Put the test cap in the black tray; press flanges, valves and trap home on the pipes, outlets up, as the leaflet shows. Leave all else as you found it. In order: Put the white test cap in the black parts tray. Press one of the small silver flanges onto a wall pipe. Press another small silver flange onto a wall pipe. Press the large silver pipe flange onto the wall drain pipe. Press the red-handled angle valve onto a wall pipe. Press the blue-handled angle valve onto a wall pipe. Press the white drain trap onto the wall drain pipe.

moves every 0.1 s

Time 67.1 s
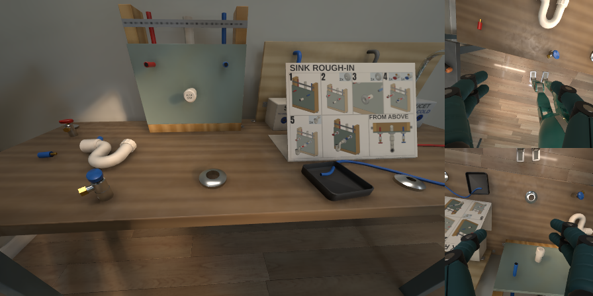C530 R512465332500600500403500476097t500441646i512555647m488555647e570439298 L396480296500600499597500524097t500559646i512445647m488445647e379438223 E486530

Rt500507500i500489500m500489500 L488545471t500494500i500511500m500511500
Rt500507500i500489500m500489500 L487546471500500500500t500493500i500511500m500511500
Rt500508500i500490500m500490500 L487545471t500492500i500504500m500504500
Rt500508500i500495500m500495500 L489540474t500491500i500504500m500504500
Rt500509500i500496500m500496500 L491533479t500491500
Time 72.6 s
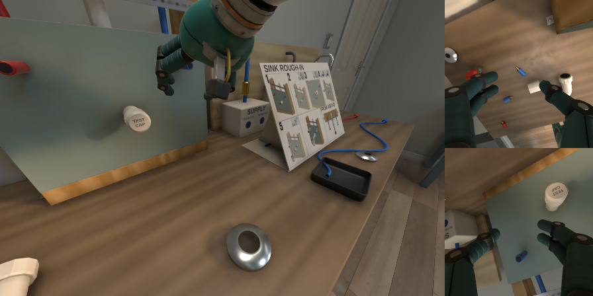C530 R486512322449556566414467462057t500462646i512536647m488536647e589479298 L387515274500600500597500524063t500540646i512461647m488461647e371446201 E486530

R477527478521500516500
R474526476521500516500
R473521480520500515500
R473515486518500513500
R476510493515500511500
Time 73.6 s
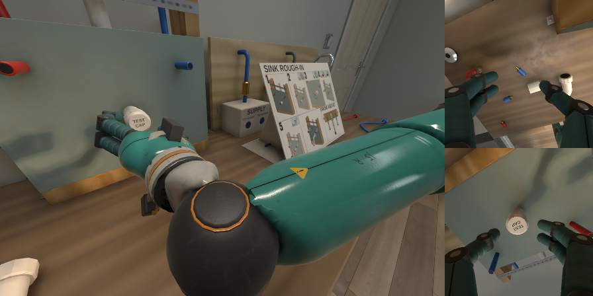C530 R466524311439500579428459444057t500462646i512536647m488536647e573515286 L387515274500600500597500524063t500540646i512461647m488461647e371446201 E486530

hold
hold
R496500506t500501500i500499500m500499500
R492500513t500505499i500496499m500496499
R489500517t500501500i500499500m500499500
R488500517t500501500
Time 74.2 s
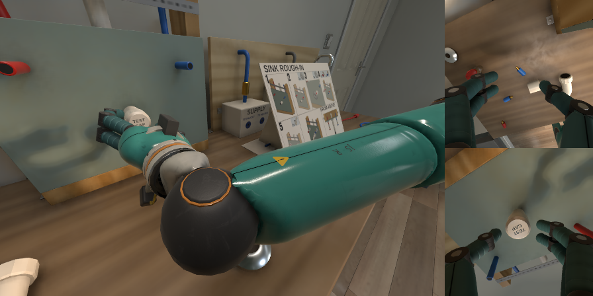C530 R463524316439500579428460444052t500465645i512534646m488534646e571514287 L387515274500600500597500524063t500540646i512461647m488461647e371446201 E486530

R491500514
R493500510
R497500506
R499500502
hold
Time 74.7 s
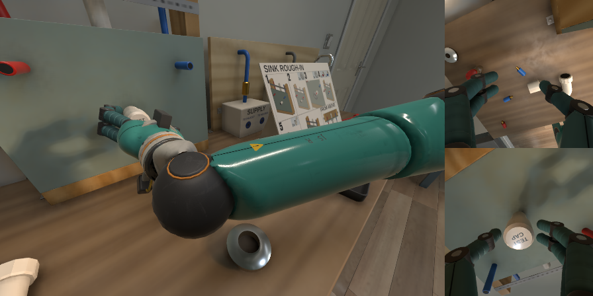C530 R460524320439500579428459444053t500464645i512535647m488535647e568514288 L387515274500600500597500524063t500540646i512461647m488461647e371446201 E486530

hold
Rt500505500i500495500m500495500
R499500501
Rt500505500i500495500m500495500
Rt500505500i500495500m500495500
Rt500505500i500495500m500495500
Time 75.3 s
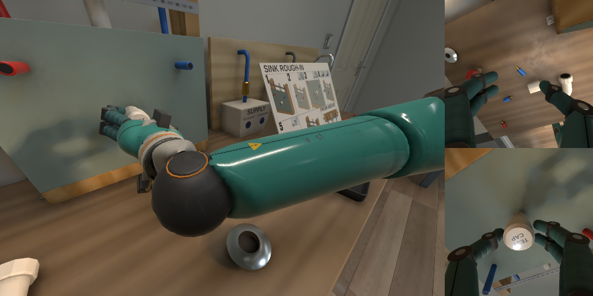C530 R460524321439500579427459444041t500471645i512529647m488529647e568513288 L387515274500600500597500524063t500540646i512461647m488461647e371446201 E486530

Rt500505500i500495500m500495500
Rt500499500i500495500m500495500
Rt500499500i500499500m500495500
Rt500501500m500499500
R501500499t500509498i500495499m500496499
R505500495t500516495i500490497m500492497e503498501
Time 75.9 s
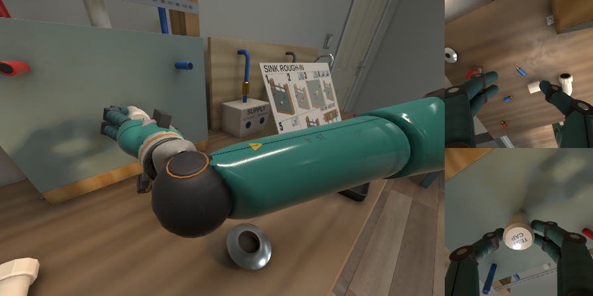C530 R460524320439500579427459444036t500472646i512526647m488525647e568513288 L387515274500600500597500524063t500540646i512461647m488461647e371446201 E486530

R509500489t500514496m500491497
R515500482499500499500t500514496i500488497m500489497
R524501480496500497500t500514496i500487496m500489497
R540504485489500492500e535488502
R555507491483500487500t500515495i500486496e549474506
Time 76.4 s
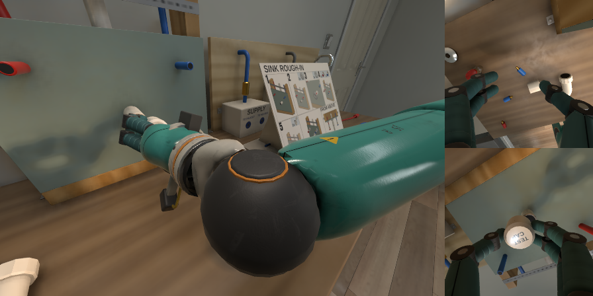C530 R475526312440515578424460449034t500474645i512526647m488524646e579512288 L387515274500600500597500524063t500540646i512461647m488461647e371446201 E486530

R561509499480500484500t500517495i500485496m500487496e555462505
R562512506479500484500e556453502
R562513511479500484500e554446497
R562515514479501484500e550443491
R563514514480501484500e544441486
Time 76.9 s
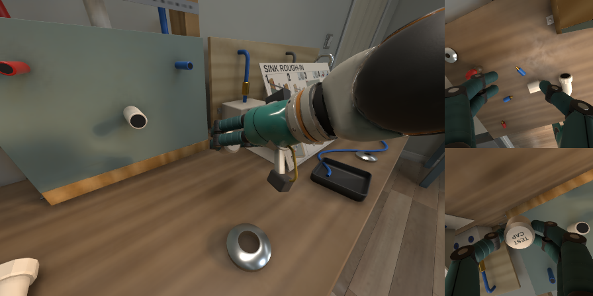C530 R509534316451559564413468463034t500474645i512526647m488524646e608487287 L387515274500600501597500524063t500540646i512461647m488461647e371446201 E486530

R563513512480500484500e538443482
R564512510480500485500e531448479
R564509510480501485500
R564508508480501485500
R563507507480500485500
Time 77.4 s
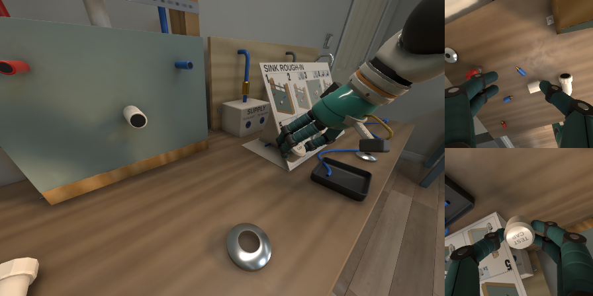C530 R545540320473589537405482473034t500474645i512526647m488524646e624460276 L387514274500600500597500524063t500540646i512461647m488461647e371446201 E486530

R563509508480500485500
R561512508480500485500
R552517507482500486500
R540520506485500488500
R528520505488500491500
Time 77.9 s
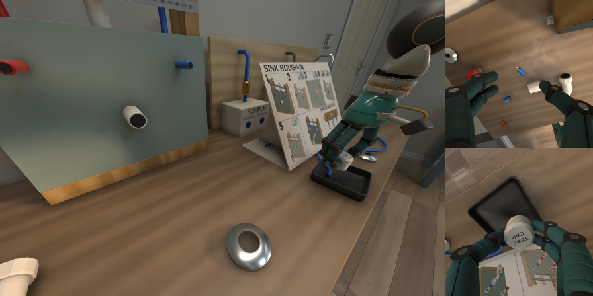C530 R573549323495600506403497476034t500474645i512526647m488524646e626457274 L387515274500600500597500524063t500540646i512461647m488461647e371446201 E486530

R518517504491500493500
R509510502
R502503500499500498500
hold
hold
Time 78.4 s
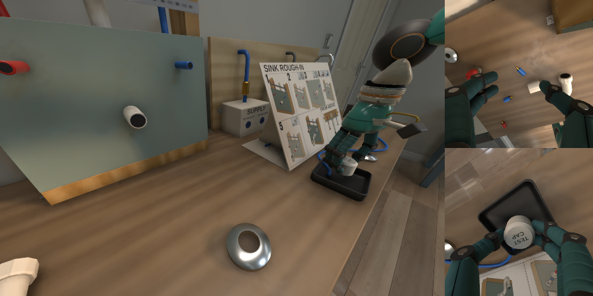C530 R576552324500600500403500476034t500474645i512526647m488524646e623459277 L387514274500600500597500524063t500540646i512461647m488461647e371446201 E486530

R500501500
R500503500
R500504500
R500505499
R500505499
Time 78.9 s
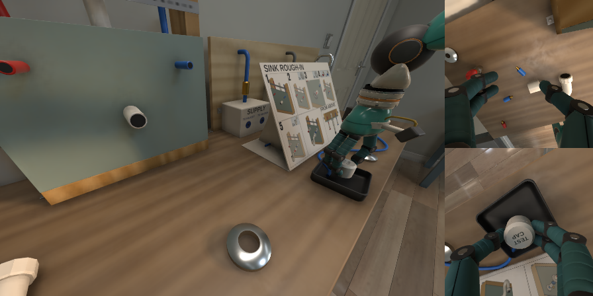C530 R577554323501600500403501476034t500474645i512526647m488524646e623460277 L387514274500600500597500524063t500540646i512461647m488461647e371446201 E486530

R500505499
R500505499
R500506499
R500506500e498499502
R500505500
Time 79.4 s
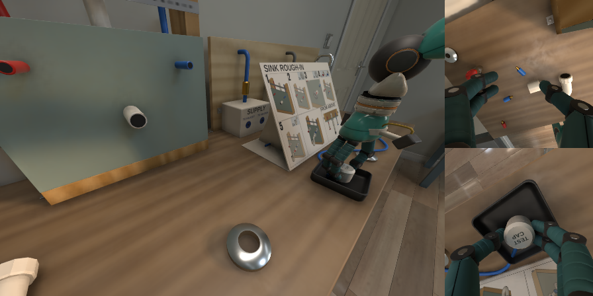C530 R576557323500600500403500476034t500474645i512526647m488524646e622461278 L387514274500600500597500524063t500540646i512461647m488461647e371446201 E486530

R500504499
R500505499
R500506500
R501506500
R500500500
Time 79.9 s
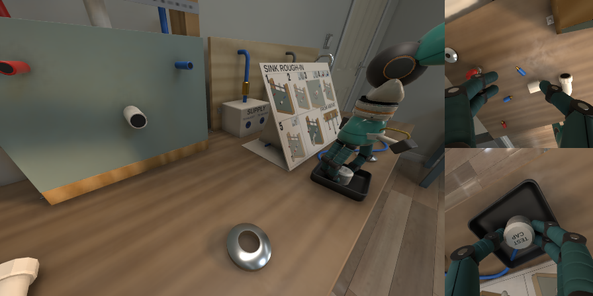C530 R576559323500600500403500476034t500474645i512526647m488524646e622462278 L387515274500600500597500524063t500540646i512461647m488461647e371446201 E486530

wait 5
R501500500t500516495i500486496m500489497
R501501500t500508498i500493499m500494499
Rt500499500i500500501m500501500
Rt500498500i500502500m500502500
Rt500497500i500503500m500503500
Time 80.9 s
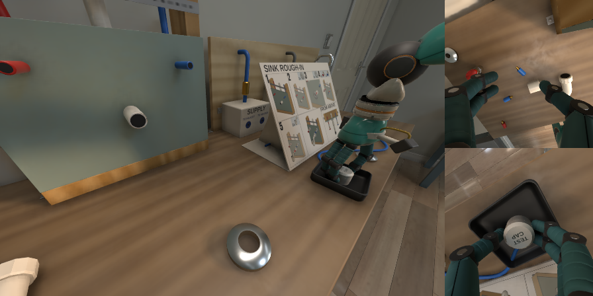C530 R577559323500600500403500476037t500472645i512527647m488525646e622462278 L387515274500600500597500524063t500540646i512461647m488461647e371446201 E486530

Rt500497500i500504500m500504500
R500498500t500492500i500508500m500509500
R500488500t500489500i500511500m500512500
R502477501m500510500
R511465508
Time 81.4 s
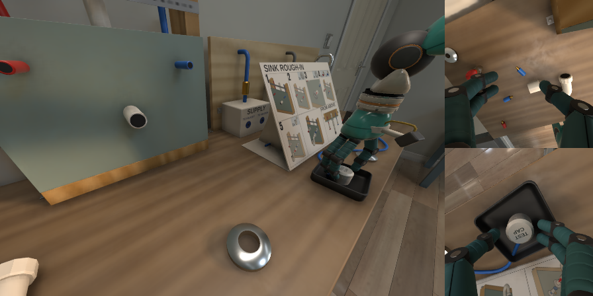C530 R577554323501600500403501476059t500461645i512538647m488536647e623460277 L387514274500600500597500524063t500540646i512461647m488461647e371446201 E486530

R523459515m500503500
R538469525
R549485532
R554497535
R553504535e494508509
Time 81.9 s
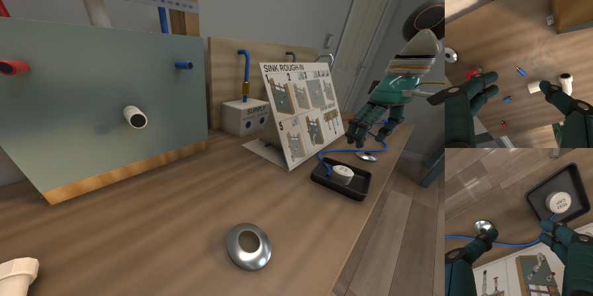C530 R598541337500600500403500476063t500459645i512540647m488539647e626456273 L387515274500600500597500524063t500540646i512461647m488461647e371446201 E486530

R546511531500500500500e490512513
R536515525e489516514
R525518516e491516511
R514518509e494513508
R506511504
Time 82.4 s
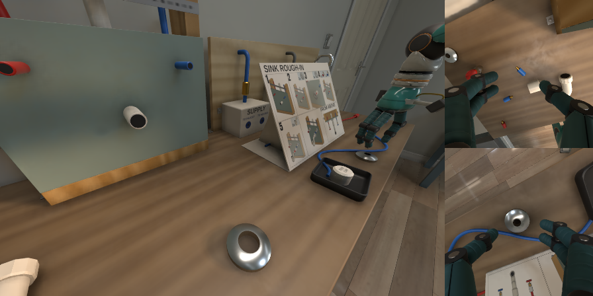C530 R616549349500600500403500476063t500459645i512540647m488539647e621464279 L387515274500600500597500524063t500540646i512461647m488461647e371446201 E486530

R502504501
hold
hold
R500506500t500501500i500499500m500499500
R500511500t500504500i500497500m500497500
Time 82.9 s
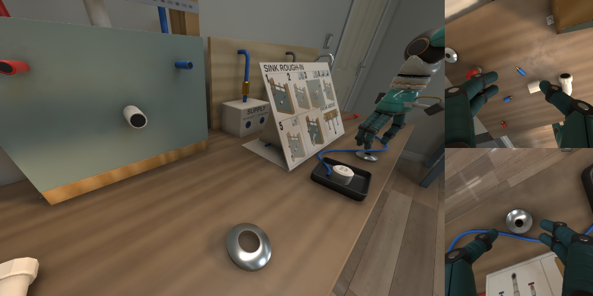C530 R616550349500600500403500476063t500459645i512540647m488539647e621465280 L387514274500600500597500524063t500540646i512461647m488461647e371446201 E486530

R499516501499500501500t500501500i500500499m500499500
R499519501i500499500
R500520500
R500517500
R500512500
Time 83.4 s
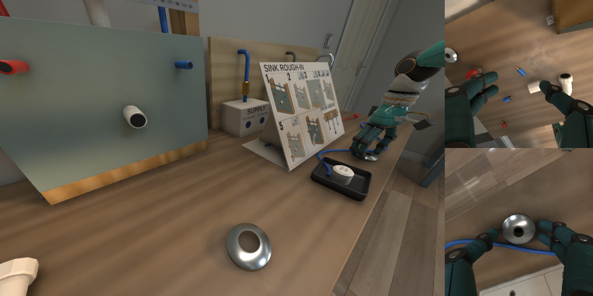C530 R616561349499600499403499476060t500461645i512538647m488538647e619471282 L387514274500600500597500524063t500540646i512461647m488461647e371446201 E486530

R500509500
R500506500500500500500
hold
hold
R501506500500500500500
